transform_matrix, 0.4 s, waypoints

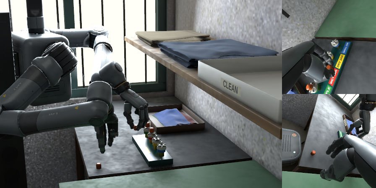R 132 -380 108, 0 -2 -100, 64 77 -2, 46, tips 16 16 124, 26 78 124, 6 78 124, -13 40 66. L 321 -261 106, 0 1 -100, -58 81 1, 8, tips 16 -34 123, 25 -59 124, 6 -58 124, -13 -42 56. Base. Camera -443 -1588 633, 49 83 -26, 86 -51 -1
right matrix: -0.772 0.636 -0.002 0.132 0.636 0.772 -0.025 -0.380 -0.014 -0.020 -1.000 0.108; gripper: 0.046; thumb: 0.016 0.016 0.124; index: 0.026 0.078 0.124; middle: 0.006 0.078 0.124; ring: -0.013 0.040 0.066
left matrix: -0.812 -0.583 -0.005 0.321 -0.583 0.812 0.009 -0.261 -0.001 0.010 -1.000 0.106; gripper: 0.008; thumb: 0.016 -0.034 0.123; index: 0.025 -0.059 0.124; middle: 0.006 -0.058 0.124; ring: -0.013 -0.042 0.056
base: 0.000 0.000 0.000

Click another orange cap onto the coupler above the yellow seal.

right matrix: -0.843 0.537 -0.005 0.130 0.537 0.843 -0.018 -0.335 -0.006 -0.018 -1.000 0.084; gripper: 0.045; thumb: 0.016 0.015 0.124; index: 0.027 0.079 0.124
left matrix: -0.812 -0.584 -0.004 0.359 -0.584 0.812 0.006 -0.285 0.000 0.007 -1.000 0.104; gripper: 0.000; thumb: 0.019 -0.054 0.116; index: 0.024 -0.048 0.121; middle: 0.006 -0.049 0.120
